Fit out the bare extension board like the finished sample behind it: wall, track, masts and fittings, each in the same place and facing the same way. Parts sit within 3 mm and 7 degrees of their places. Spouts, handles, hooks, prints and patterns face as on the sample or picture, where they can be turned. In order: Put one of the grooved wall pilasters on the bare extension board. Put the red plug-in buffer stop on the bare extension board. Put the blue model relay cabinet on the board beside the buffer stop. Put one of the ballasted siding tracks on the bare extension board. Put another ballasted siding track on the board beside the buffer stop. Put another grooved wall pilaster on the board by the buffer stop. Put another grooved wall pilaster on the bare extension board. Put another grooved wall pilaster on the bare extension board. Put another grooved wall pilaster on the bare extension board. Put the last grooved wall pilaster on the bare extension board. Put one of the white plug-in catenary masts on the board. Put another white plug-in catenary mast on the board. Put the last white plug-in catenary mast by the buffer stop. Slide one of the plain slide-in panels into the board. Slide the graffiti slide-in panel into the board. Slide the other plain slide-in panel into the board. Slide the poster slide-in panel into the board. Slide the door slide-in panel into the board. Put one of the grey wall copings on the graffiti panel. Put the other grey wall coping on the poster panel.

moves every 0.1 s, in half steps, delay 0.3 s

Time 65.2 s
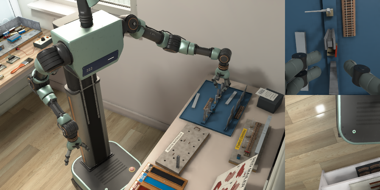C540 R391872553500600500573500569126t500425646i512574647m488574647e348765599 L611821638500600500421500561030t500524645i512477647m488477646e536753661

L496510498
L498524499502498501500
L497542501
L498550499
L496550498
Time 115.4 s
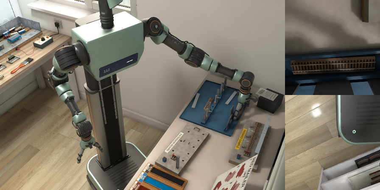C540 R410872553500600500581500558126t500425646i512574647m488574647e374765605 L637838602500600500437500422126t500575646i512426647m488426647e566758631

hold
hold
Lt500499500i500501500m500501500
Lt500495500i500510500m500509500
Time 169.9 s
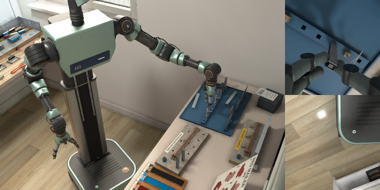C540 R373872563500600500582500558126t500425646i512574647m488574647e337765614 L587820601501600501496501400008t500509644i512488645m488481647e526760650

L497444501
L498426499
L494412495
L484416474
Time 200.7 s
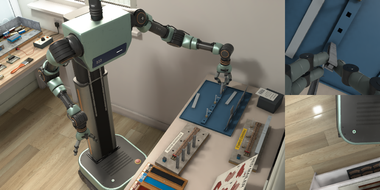C540 R401872570500600500573500569126t500425646i512574647m488574647e359765616 L616818647501600500401501511008t500509645i512487644m488481647e544755681

L493406492500496500500
L482416469500484500500
L469434442500474500500
L457462416500466500500
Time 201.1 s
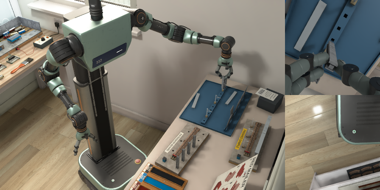C540 R401872570500600500573500569126t500425646i512574647m488574647e359765616 L616804647501600500401501510008t500509645i512488644m488481647e546750685

L451490404500460500500
L449506401499456502500
L449510401499456502500
L449510401500456500500
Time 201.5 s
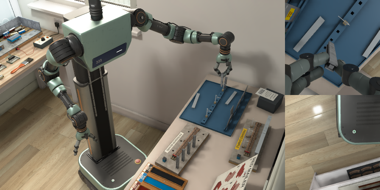C540 R401872570500600500573500569126t500425646i512574647m488574647e359765616 L609793633501600500401501490008t500509645i512488644m488481647e547750682

L448510403499458497500
L446510402495456493500
L447512404492456489500
L449512405492458494500
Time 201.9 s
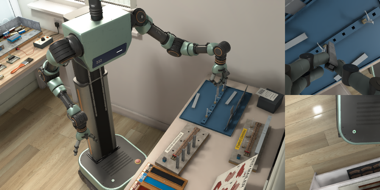C540 R402872570500600500573500569126t500425646i512574647m488574647e359765616 L599795612501600500409501458008t500509645i512488644m488481647e543761665

L448512403494458499500
L449510401495456502500
L448512403498456504500
L450512404504458506500
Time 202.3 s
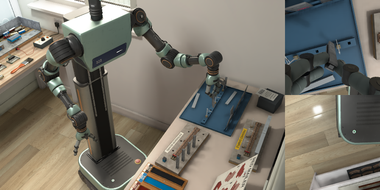C540 R401872570500600500573500569126t500425646i512574647m488574647e359765616 L588798591506600496427502432008t500509645i512488644m488481647e534770648

L451510402506458510500
L450510404505458507500
L448512403501456503500
L451518411500458500500
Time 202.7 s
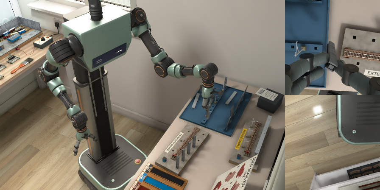C540 R401872570500600500573500569126t500425646i512574647m488574647e359765616 L577801570503600499452500412008t500509645i512488644m488481647e524770627

L458522419498464499500
L473532451498478499500
L489538481498490499500
L498536499
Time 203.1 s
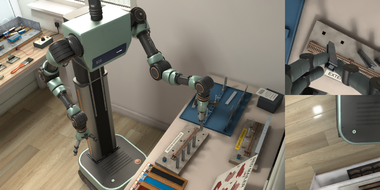C540 R401872570500600500573500569126t500425646i512574647m488574647e359765616 L566805549501600501482501402008t500509645i512488644m488481647e517763610

L500526504
L500512504
hold
hold
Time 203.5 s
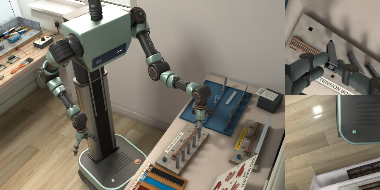C540 R401872570500600500573500569126t500425646i512574647m488574647e359765616 L564813544501600501489501401008t500509645i512488644m488481647e515762606

L499498502
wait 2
L501498503
L500498504
hold
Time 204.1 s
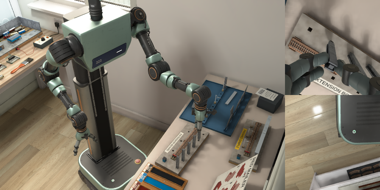C540 R401872570500600500573500569126t500425646i512574647m488574647e359765616 L564814545501600501489501401008t500509645i512488644m488481647e515762607

hold
hold
L501500503498500504500
L501502503496502504500
L501504503496502504500
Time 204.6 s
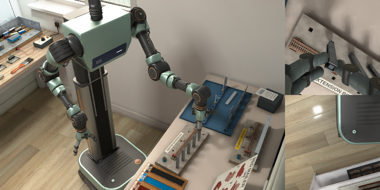C540 R401872570500600500573500569126t500425646i512574647m488574647e359765616 L564814545501600501489501401008t500509645i512488644m488481647e515762607

L499504502496502504500
hold
hold
L499498502499500502500
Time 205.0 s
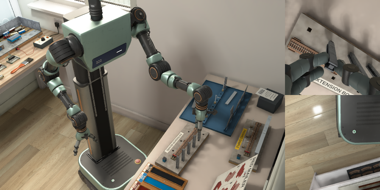C540 R401872570500600500573500569126t500425646i512574647m488574647e359765616 L565815545498600498488498401008t500509645i512488644m488481647e516762608

hold
hold
hold
L499500502
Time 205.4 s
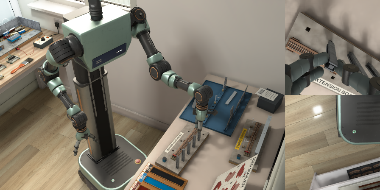C540 R401872570500600500573500569126t500425646i512574647m488574647e359765616 L565815545496600497488497401008t500509645i512488644m488481647e517762608

L499502502500502500500
L499504502
L499504502
L499504502
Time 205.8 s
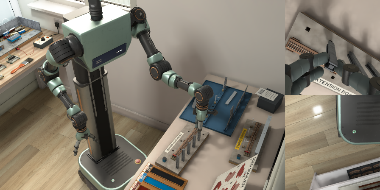C540 R401872570500600500573500569126t500425646i512574647m488574647e359765616 L565815545496600497488497401008t500509645i512488644m488481647e517762608

L499508502
hold
hold
hold
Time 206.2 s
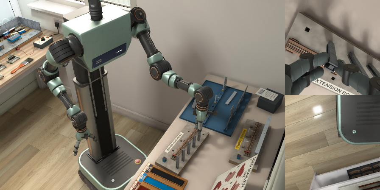C540 R401872570500600500573500569126t500425646i512574647m488574647e359765616 L565816545496600497487497401008t500509645i512488644m488481647e517762608

Lt500503499i500497499
hold
Lt500503499
Lt500503499i500497499
Lt500505500i500496500
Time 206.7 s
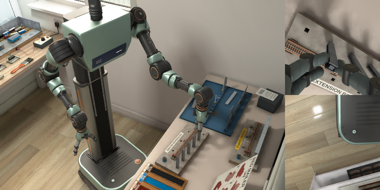C540 R401872570500600500573500569126t500425646i512574647m488574647e359765616 L565817545496600497487497401009t500510645i512488643m488481647e517762608

Lt500507501i500496502
Lt500506502i500499501
Li500501501
Lt500502501i500501501
